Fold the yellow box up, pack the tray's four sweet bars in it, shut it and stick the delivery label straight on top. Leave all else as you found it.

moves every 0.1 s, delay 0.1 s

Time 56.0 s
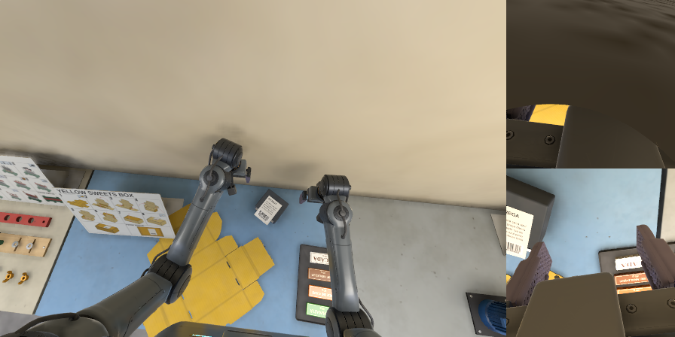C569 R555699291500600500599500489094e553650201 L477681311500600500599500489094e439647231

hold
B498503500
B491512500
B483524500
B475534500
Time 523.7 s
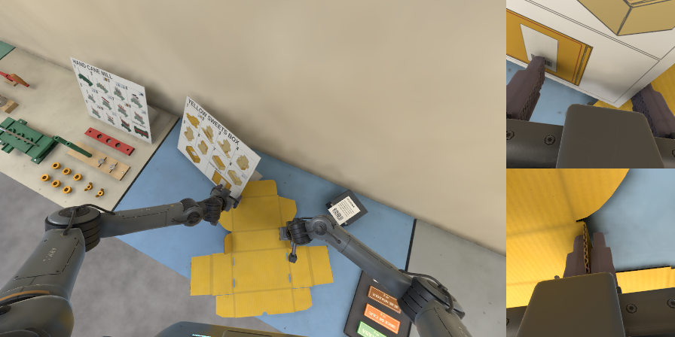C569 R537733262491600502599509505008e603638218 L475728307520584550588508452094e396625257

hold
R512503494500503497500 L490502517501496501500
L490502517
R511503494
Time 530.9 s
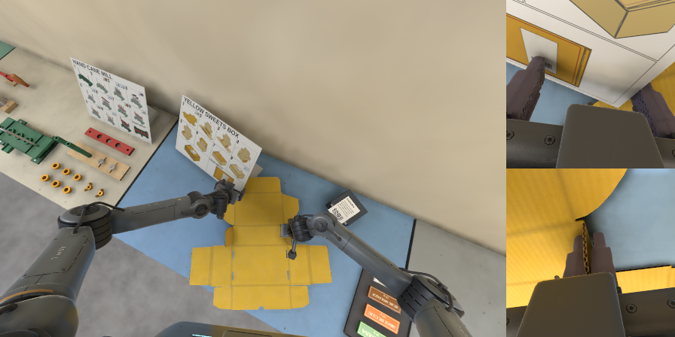C569 R538734264491600502600509497008e603638219 L478727314516584552591508460094e401627259

hold
R512504494 L489505515
L490505516501498501500
hold
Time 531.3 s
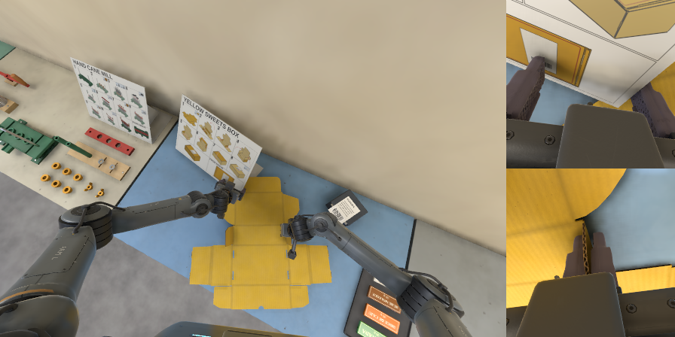C569 R538734264491600503600509497008e603638219 L479727314515584552591508460094e402628259

R512503494 L490504516
R512503494501503497500 L490504516500498500500
hold
L489504516
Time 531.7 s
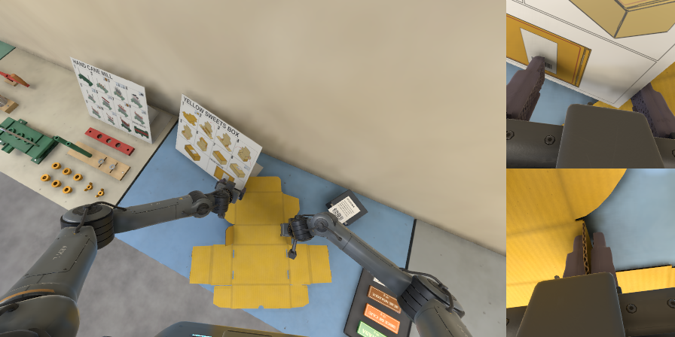C569 R538734265491600503599509496008e603638219 L479727315514584552592509461094e403628259

R512503493500503496500
R512503494 L490504516
L490505516500498501500
R512503494500503496500
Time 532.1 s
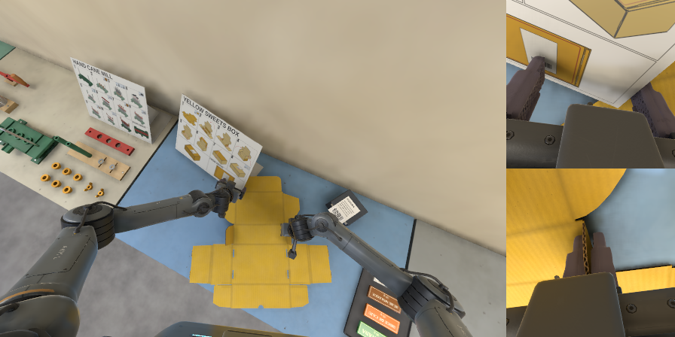C569 R538734265491600503599509496008e603638219 L479727315515584552592508461094e403628259

hold
L489504516
R511503494500503497500
L490505516
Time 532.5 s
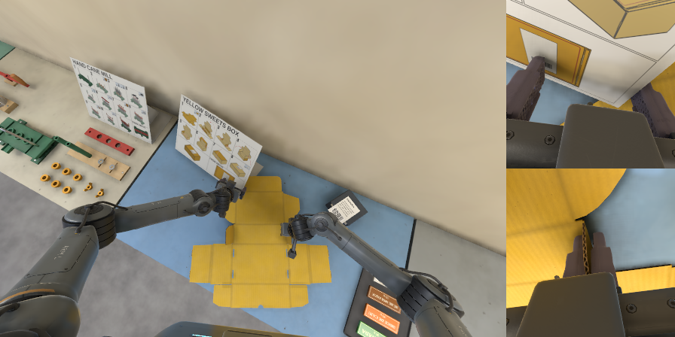C569 R539734265491600503599509495008e603638219 L479727315514584552592509462094e403628259

R512503494500503496500 L490505516501498500500
L490504516
hold
hold
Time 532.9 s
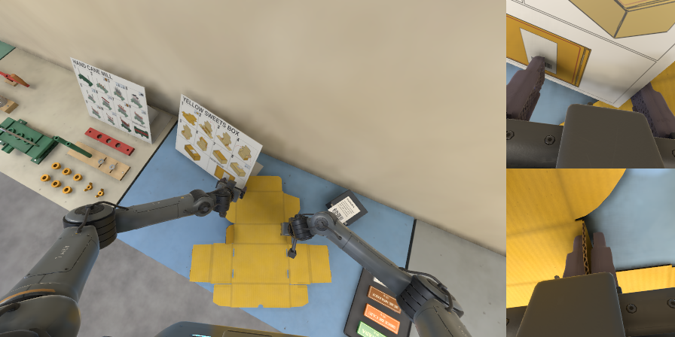C569 R539734265491600503599509495008e603638219 L479727316514584552592508462094e404628259

hold
hold
hold
hold
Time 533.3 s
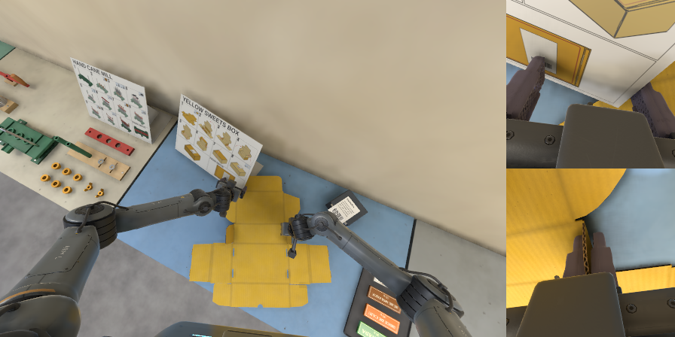C569 R539734265491600503599509495008e603638219 L480727316514584552592508462094e404628259

hold
hold
hold
hold
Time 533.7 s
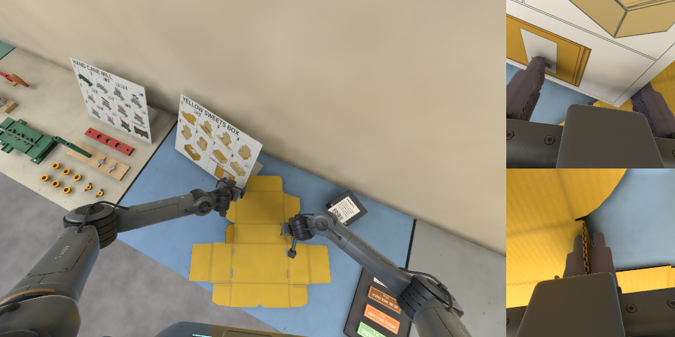C569 R539734265491600503599509495008e603638219 L480727316514584552592508462094e404628259

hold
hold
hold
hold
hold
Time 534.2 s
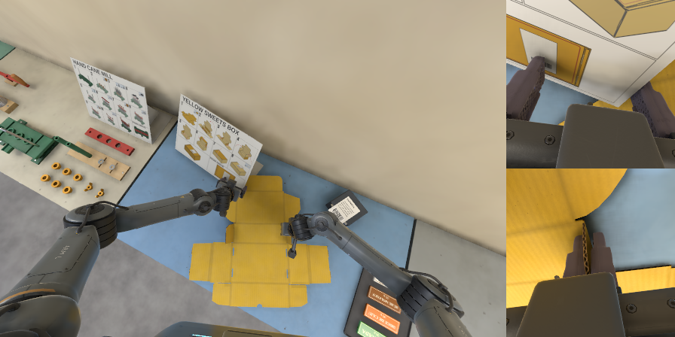C569 R539734265491600503599509495008e603638219 L480727317514584552592508462094e404628259

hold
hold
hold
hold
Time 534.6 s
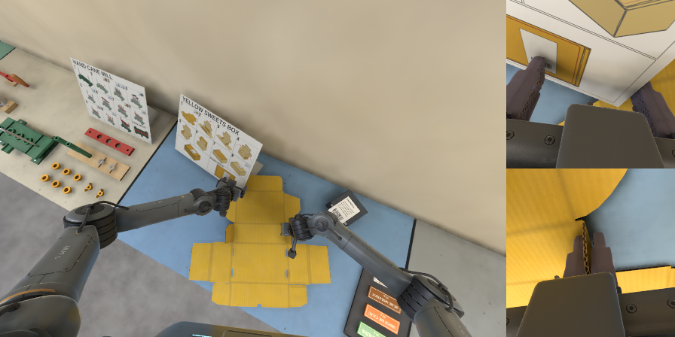C569 R539734265491600503599509495008e603638219 L480727317514584552592508462094e404628259

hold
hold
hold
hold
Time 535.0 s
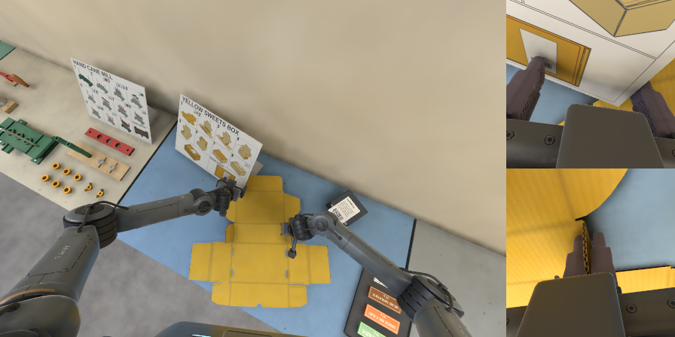C569 R539734265491600503599509495008e603638219 L480727317515584552592508462094e404628259

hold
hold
R512503493500502496500 L487505511
R513503492
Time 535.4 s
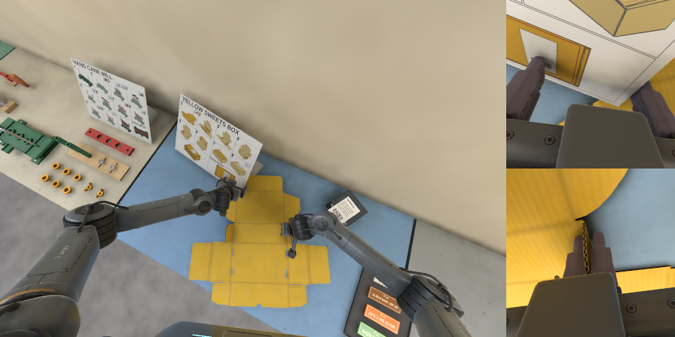C569 R539734265491600503599509495008e603638219 L480727317515584552592507462094e404628259

R513503492500501496500
R513504492500501496500
L486505511
R513503492500501496500
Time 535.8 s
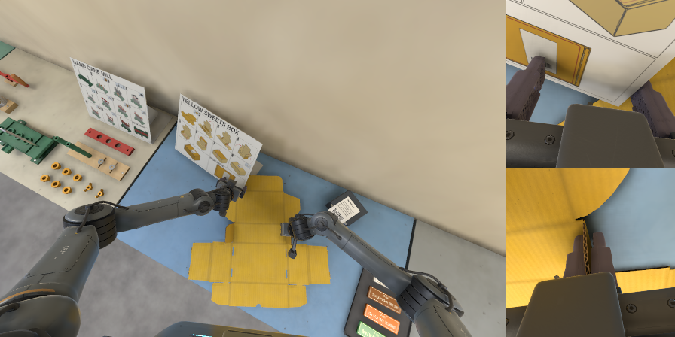C569 R539734265490600503599510496007e603638219 L480727317515584552592508462094e404628259

hold
R514504491500501496500
L486506511
R514504491500501495500
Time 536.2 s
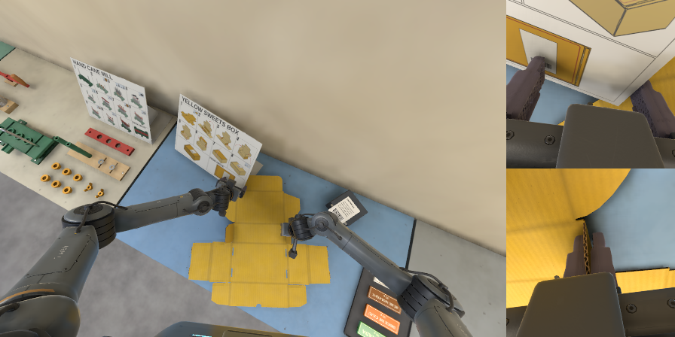C569 R538734265490599503599510498007e603638219 L480727317516584552592507461094e403628259

R514503491
R514503490
hold
hold
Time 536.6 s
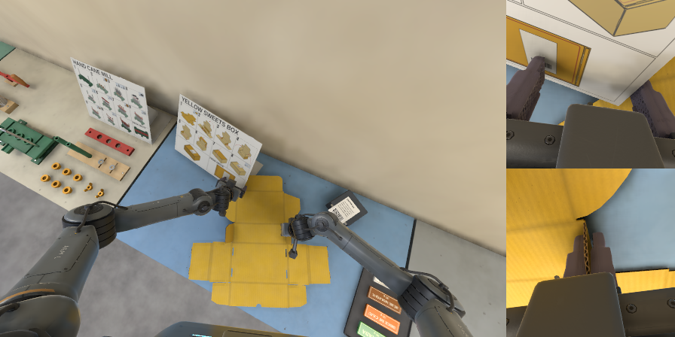C569 R539734265490599503599510498007e603638219 L480727317515584552592507461094e403628259

hold
R514504491
hold
R514504491500501496500
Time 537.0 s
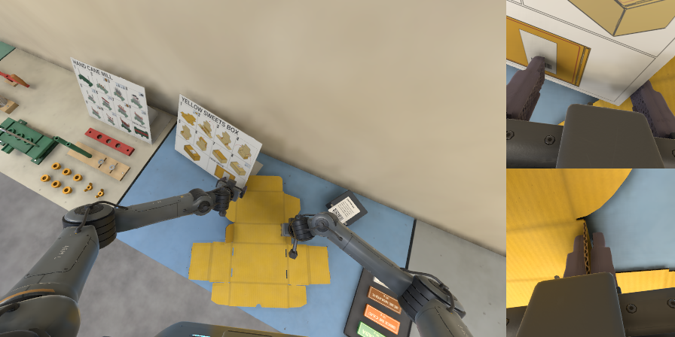C569 R539734265490599503599510498007e603638219 L480727317515584552592507461094e403628259

hold
hold
hold
hold
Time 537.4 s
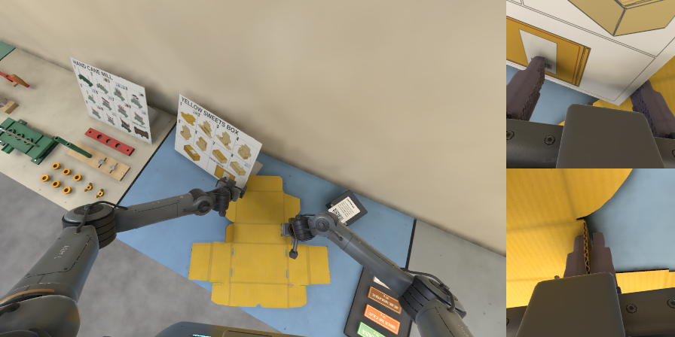C569 R539734265489599503599511499007e604638219 L480727317515584552592507461094e403628259

hold
hold
hold
hold
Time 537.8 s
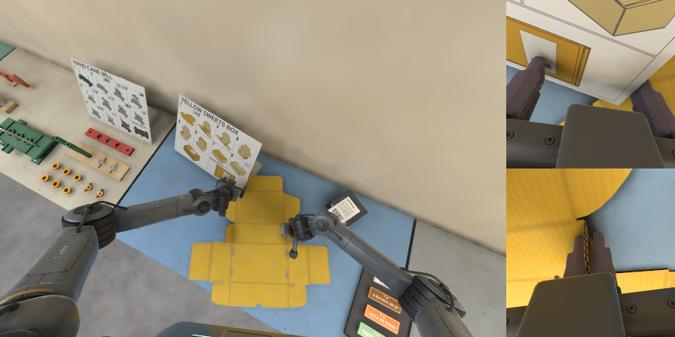C569 R539734265490599503599510498007e603638219 L480727317516584552592507461094e403628259

hold
hold
hold
hold
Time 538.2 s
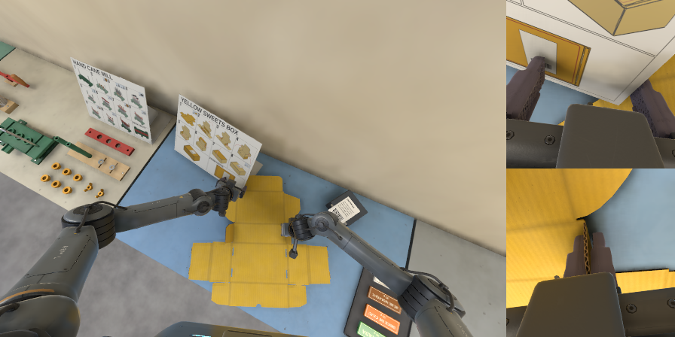C569 R539734265490599503599510498007e603638219 L480727317516584552592507461094e403628259

hold
hold
R514503490
hold
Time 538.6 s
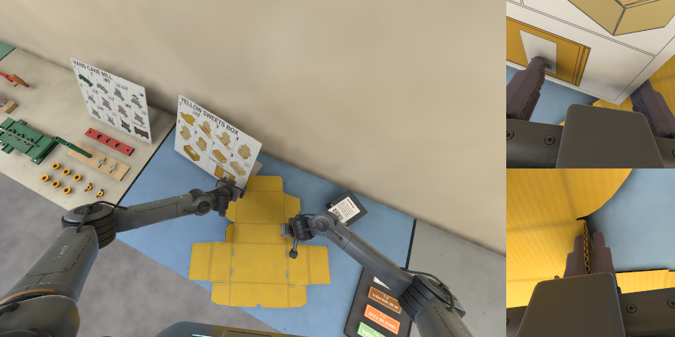C569 R539734265490599503599510498007e603638219 L480727317516584552592507461094e403628259

L485506511
Le501497504
hold
hold
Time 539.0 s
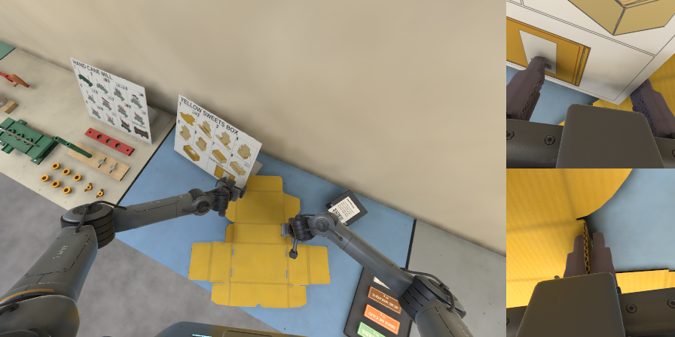C569 R539734265490599503599511498007e603638219 L480727317516584552592506461094e403628260

hold
hold
hold
hold
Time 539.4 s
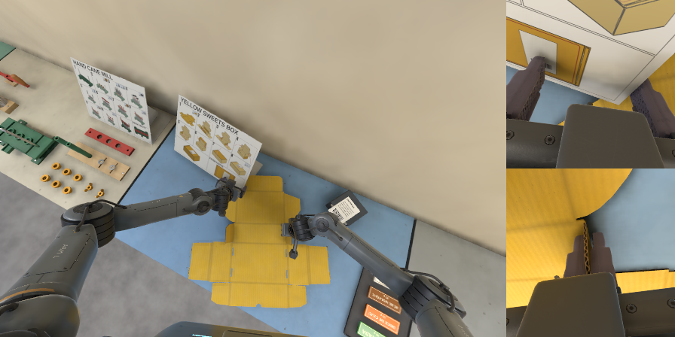C569 R539734265489599503599511498007e604638219 L480727317516584552592507461094e403627260

hold
hold
hold
hold
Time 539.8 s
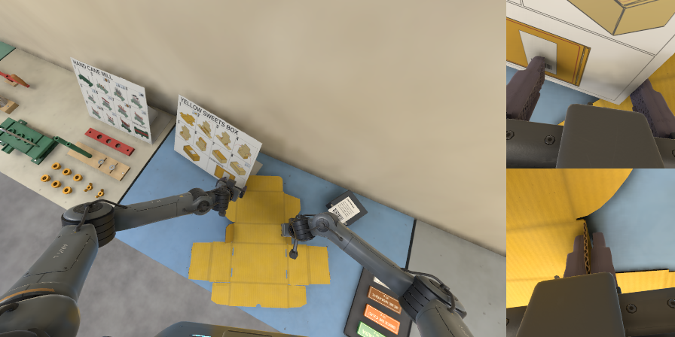C569 R539734265489599503599511498007e604638219 L480727317516584552592507461094e403627260

hold
hold
hold
hold
R515503490
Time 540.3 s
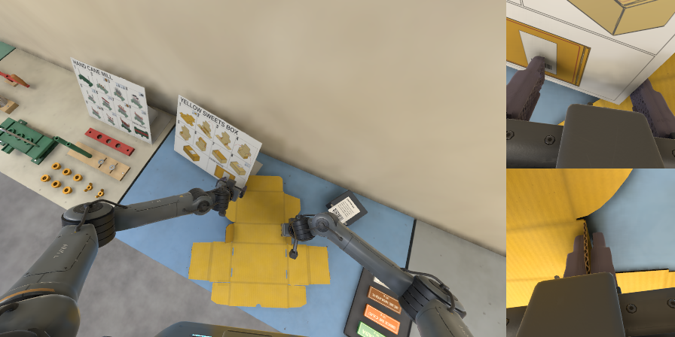C569 R539734265489599503599511498007e603638219 L480727317516584552592507461094e403627260

hold
hold
hold
hold
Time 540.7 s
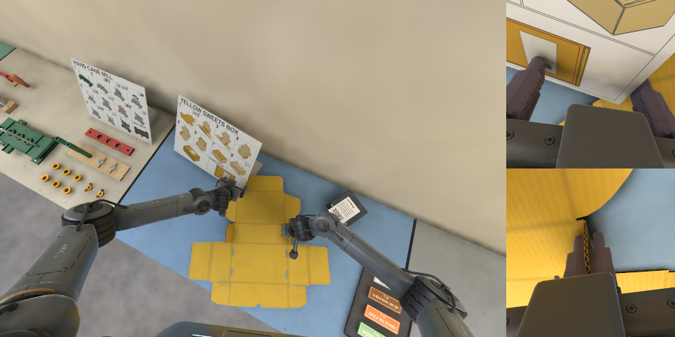C569 R539734265489599503599511498007e604638219 L480726317516584552592507461094e403627260

hold
hold
hold
hold
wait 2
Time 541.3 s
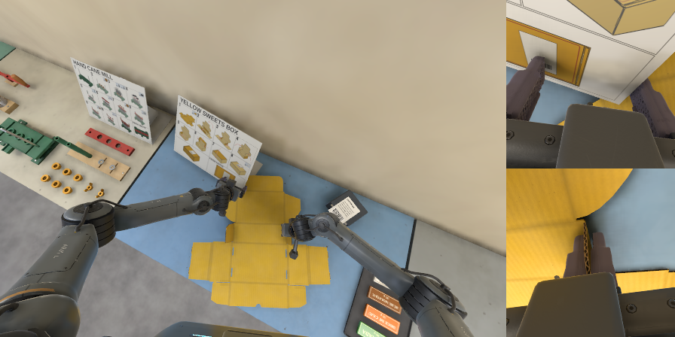C569 R539734265489599503599511498007e604638219 L480726317516584552592507461094e403627260

hold
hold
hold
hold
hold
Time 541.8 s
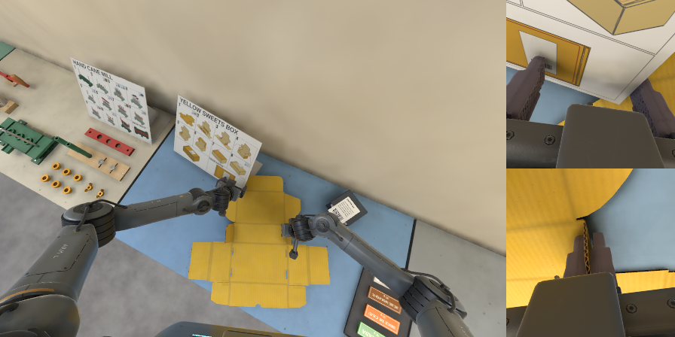C569 R539734265489599503599511498007e604638219 L480726317516584552592507461094e403627260

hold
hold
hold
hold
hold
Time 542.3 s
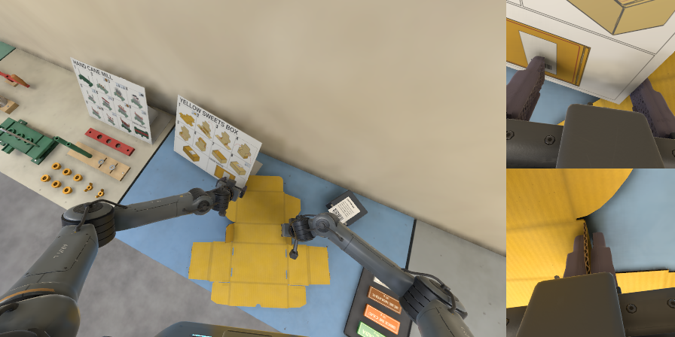C569 R539734265489599503599511498007e604638219 L480726317516584552592507461094e403627260

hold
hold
R515504491
hold
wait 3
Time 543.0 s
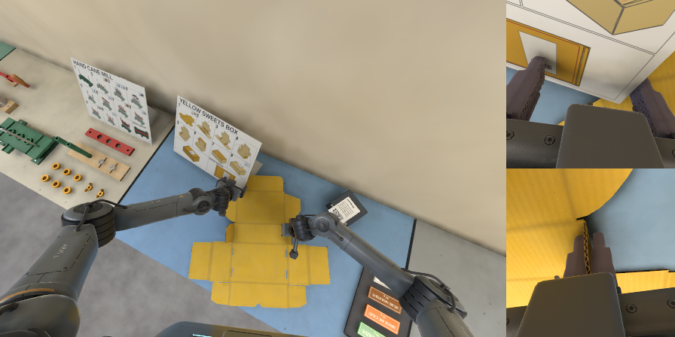C569 R539734265489599503599511498007e604638219 L480726317516584552592507461094e403627260

hold
hold
R515504490
hold
hold
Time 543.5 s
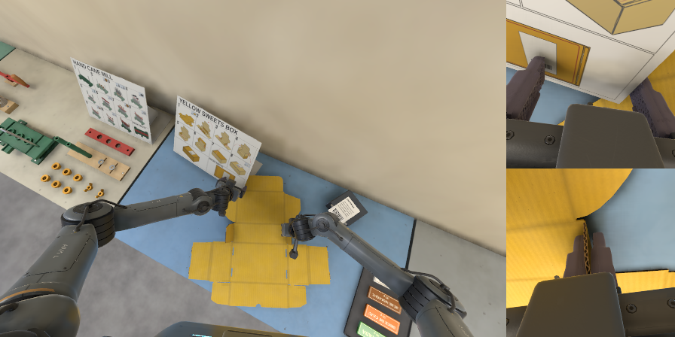C569 R539734265489599503599511498007e604638219 L480727317516584552592507461094e403627260

hold
hold
hold
hold
hold
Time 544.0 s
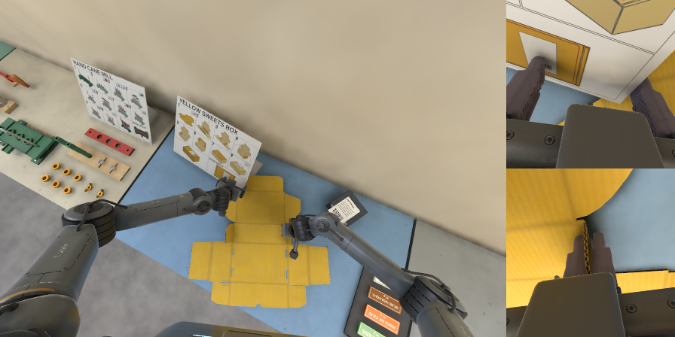C569 R539734265489599503599511498007e604638219 L480727317516584552592507461094e403627260

hold
hold
hold
hold
hold
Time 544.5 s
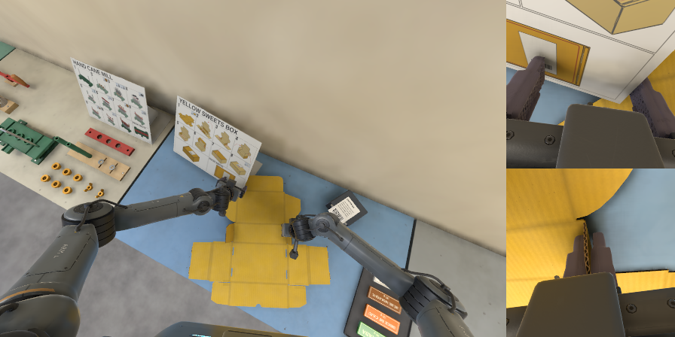C569 R539734265489599503599511498007e604638219 L480727317516584552592507461094e403627260

hold
hold
hold
hold
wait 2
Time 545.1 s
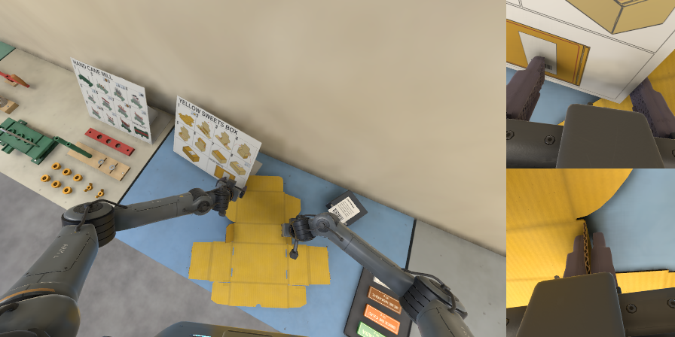C569 R539734265489599503599511498007e604638219 L480727317516584552592507460094e403627260

hold
hold
R515504490
hold
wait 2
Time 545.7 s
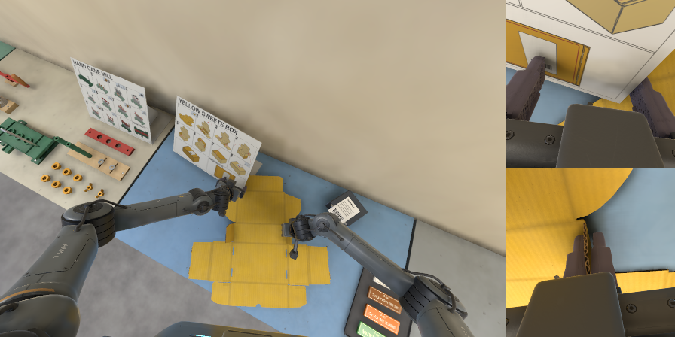C569 R539734265489599503599511498007e604638219 L480727317516584552592507460094e403627260

hold
hold
hold
hold
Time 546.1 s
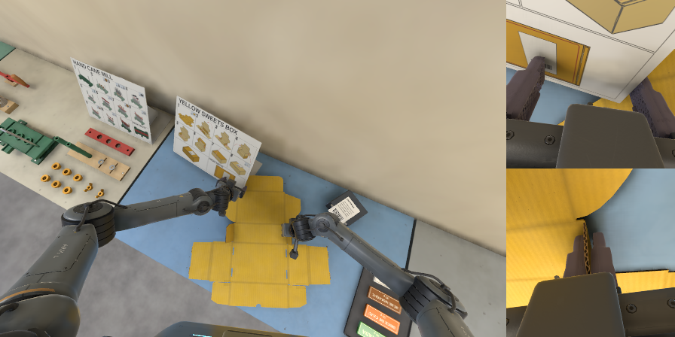C569 R539734265489599503599511498007e604638219 L480727317516584552592507460094e403627260

hold
hold
hold
hold
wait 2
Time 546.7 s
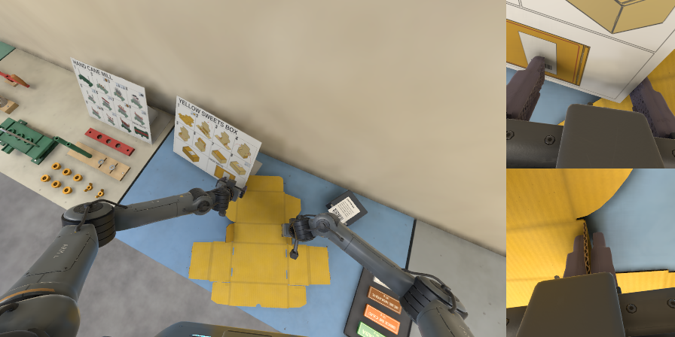C569 R539734265489599503599511498007e604638219 L480727317516584552592507460094e403627260

hold
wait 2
R515504489
hold
hold
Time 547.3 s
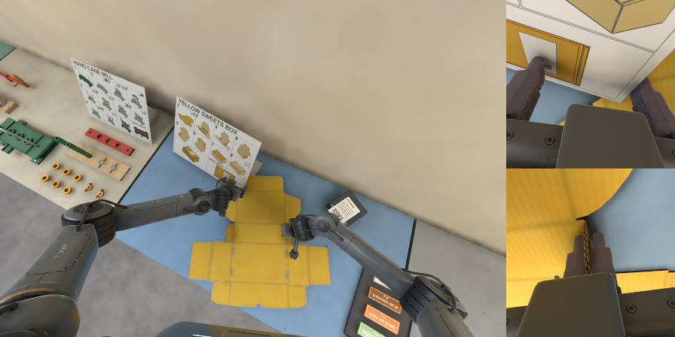C569 R539734265489599503599511498007e604638218 L480727317516584552592507460094e403627260

hold
hold
hold
hold
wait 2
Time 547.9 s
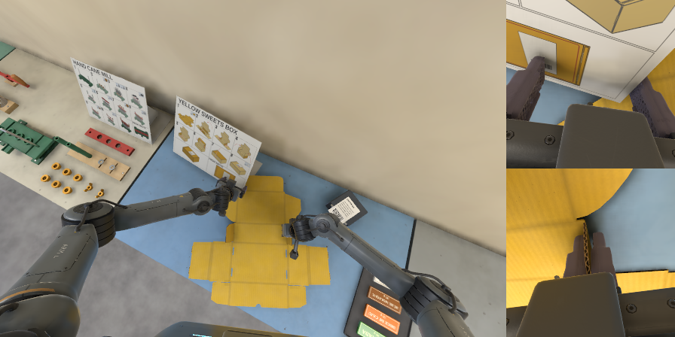C569 R539734265489599503599511498007e604638218 L480727317516584552592507460094e403627260

hold
hold
hold
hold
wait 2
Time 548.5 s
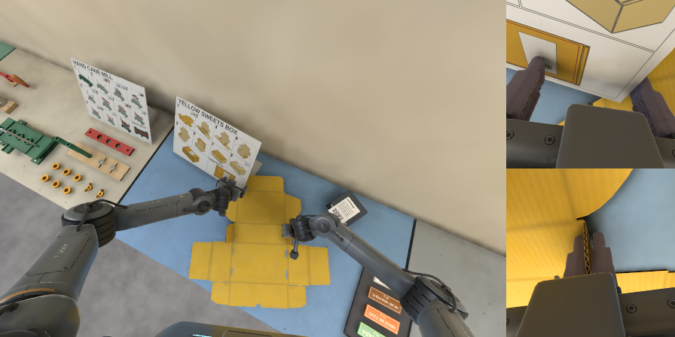C569 R539734265489599503599511498007e604638218 L480727317516584552592507460094e403627260

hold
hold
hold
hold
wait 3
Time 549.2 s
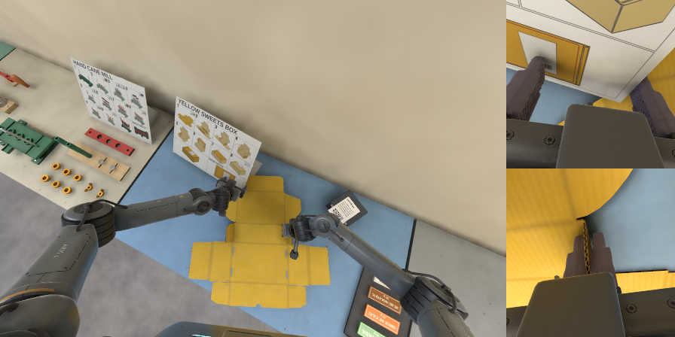C569 R539734265489599503599511498007e604638218 L480727317516584552592507460094e403627260

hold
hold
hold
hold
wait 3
